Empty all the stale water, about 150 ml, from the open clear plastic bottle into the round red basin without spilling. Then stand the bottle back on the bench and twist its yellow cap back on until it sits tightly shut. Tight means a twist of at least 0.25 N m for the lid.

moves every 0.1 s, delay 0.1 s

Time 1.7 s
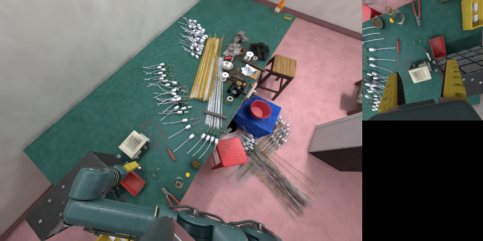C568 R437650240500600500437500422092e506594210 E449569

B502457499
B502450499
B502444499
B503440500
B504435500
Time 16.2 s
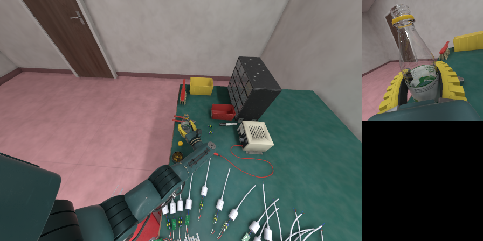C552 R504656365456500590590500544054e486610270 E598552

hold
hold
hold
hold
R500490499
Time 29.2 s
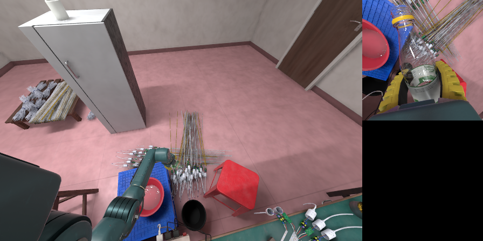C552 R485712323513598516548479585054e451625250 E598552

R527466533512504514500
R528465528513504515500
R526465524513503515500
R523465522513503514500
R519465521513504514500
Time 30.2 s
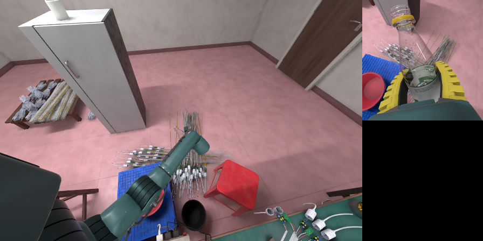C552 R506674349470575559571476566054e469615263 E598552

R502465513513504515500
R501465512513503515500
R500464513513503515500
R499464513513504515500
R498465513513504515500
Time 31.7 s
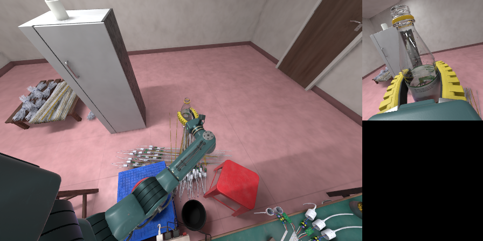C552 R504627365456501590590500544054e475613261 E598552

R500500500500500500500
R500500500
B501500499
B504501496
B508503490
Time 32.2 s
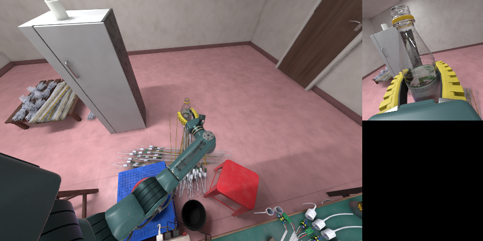C552 R504627365456501590590500544054e475613261 E598552

B513505484
B517507478
B522509472
B527510466
B532513461
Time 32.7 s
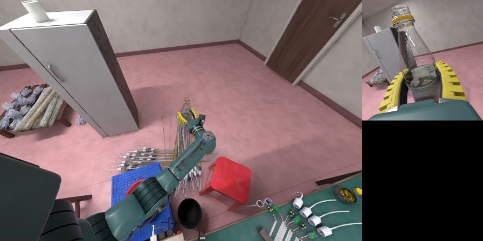C552 R504627365456501590590500544054e473613261 E598552

B536517456
B540520451
B544524447
B547528443
B549532439
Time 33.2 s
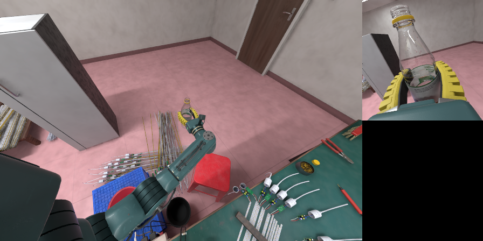C552 R504627365456501590590500544054e472613260 E598552

B551536436
B552540434
B553545432
B552550429
B551554428
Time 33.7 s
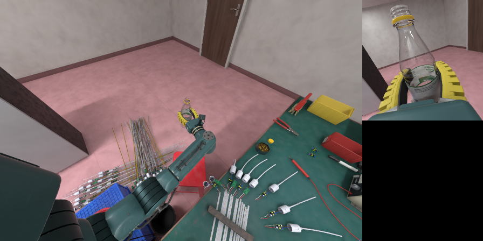C552 R504627365456501590590500544054e471613259 E598552

B549557427
B545560427
B542562428
B538563429
B534563430
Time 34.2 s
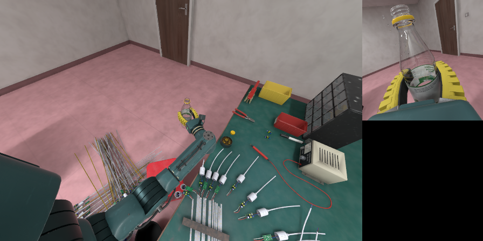C552 R504627365456501590590500544054e472613259 E598552

B529562431
B525561434
B520559437
B516556440
B513552443
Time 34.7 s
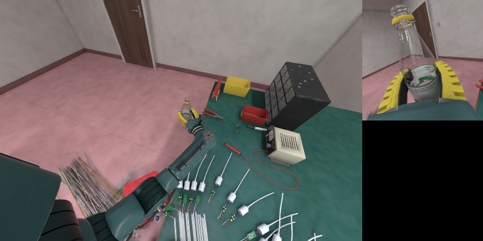C552 R504627365456501590590500544054e473613259 E598552

B510548447
B507544452
B504539457
B502534462
B501529467
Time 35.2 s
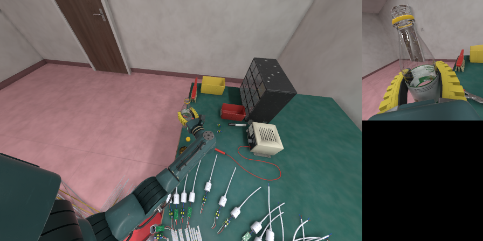C552 R504627365456501590590500544054e474613260 E598552

B501523473
B500518479
B500513485
B500508490
hold
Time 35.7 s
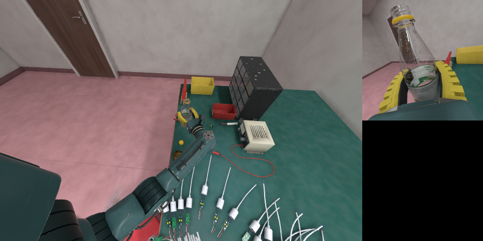C552 R504627365456501590590500544054e475613261 E598552

hold
hold
hold
hold
R500502501
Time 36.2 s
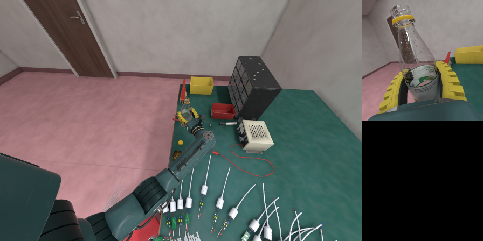C552 R504627365456501590590500544054e475613261 E598552

R502512504
R503524508
R504537510
R504545510501501500500
R503545507
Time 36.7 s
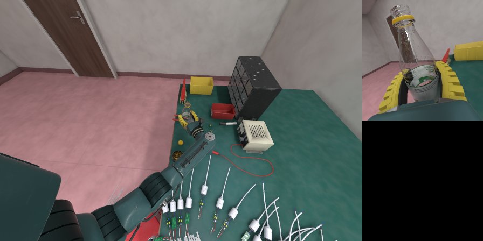C552 R505639369456500590590500544054e478614265 E598552

R502540504
R501531501
R501520500499500500532
R500510500
hold
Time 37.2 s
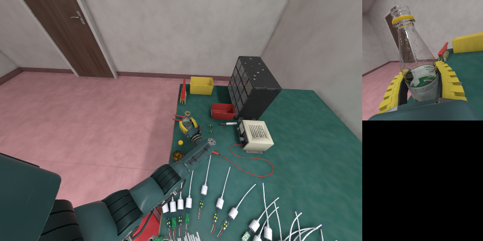C552 R506655370457499590590500543060e486614272 E598552

hold
hold
R501500500
hold
hold
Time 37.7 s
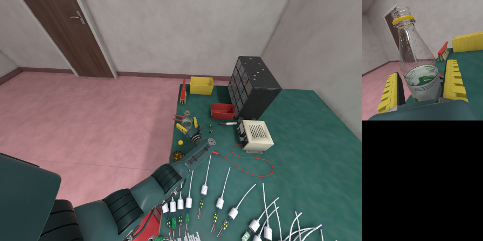C552 R506656370457500590590500543092e486614272 E598552

hold
hold
R506500488
R512499474
R519499459
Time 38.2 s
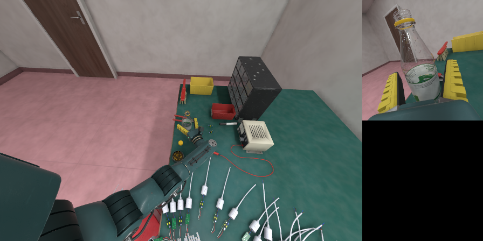C552 R508656367457500590590500543092e486614271 E598552

R520499454499500499497
R516500458494498497500
R508502466489497494495
R501504479486496492500
R495506488484495491496
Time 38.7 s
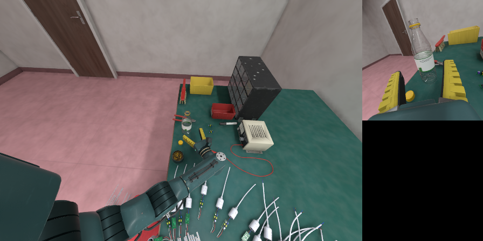C552 R515656346456513589589499545085e483617259 E598552

R493505493483495491500
R492505494483496491496
R492506494484496490500
R492506495484495490496
R492506496484495490500
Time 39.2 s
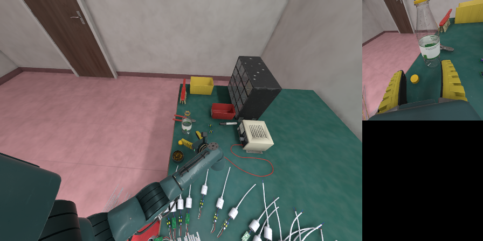C552 R512659342454546576585499552076e476615258 E598552

R491506496483496490496
R490505496484496489500
R491505498484496489496
R491506499484496489500
R491506500485496489496
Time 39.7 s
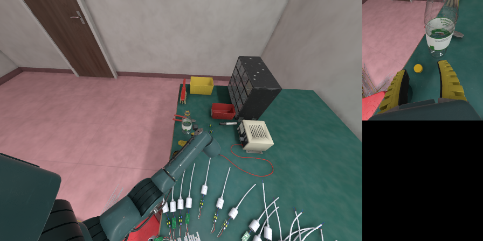C552 R507662340461574555581499559068e471613260 E598552

R491505500485496488500
R492505501485496488495
R492505503485496488500
R492506503485496488496
R492505503485496488500
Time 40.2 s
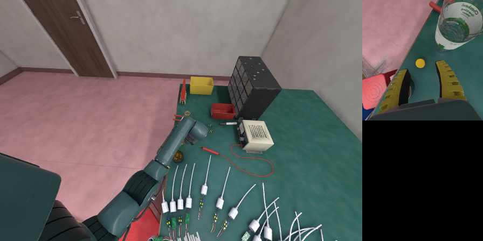C552 R503665341476592530576499565058e467611266 E598552

R492504504486495487496
R493504504486496487500
R493505504487496488497
R495504503490497491500
R496502502493498494500
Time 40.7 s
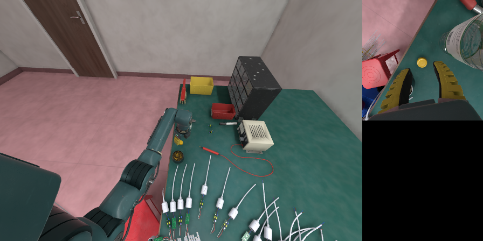C552 R499667343496600505571499571052e463609275 E598552

R498501501496499496500
hold
hold
hold
R500512499500500501497
